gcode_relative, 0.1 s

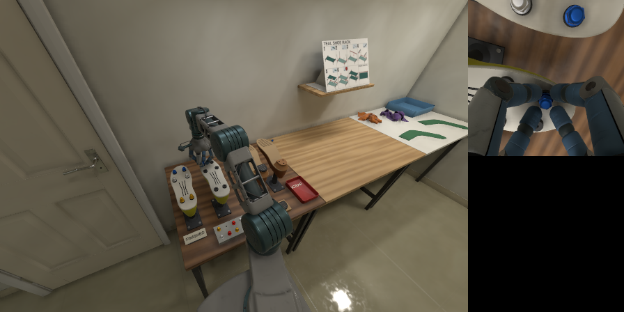R 704 24 199, 0 0 -100, 90 -45 0, 21, tips 0 -20 158, 21 0 157, 0 20 157, -21 0 158. Base. Camera 19 131 795, 71 -30 -64, -39 -92 0

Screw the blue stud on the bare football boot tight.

G91 G1 X0.0 Y0.0 Z0.0 A0.0 B0.0 C11.6 S21.7
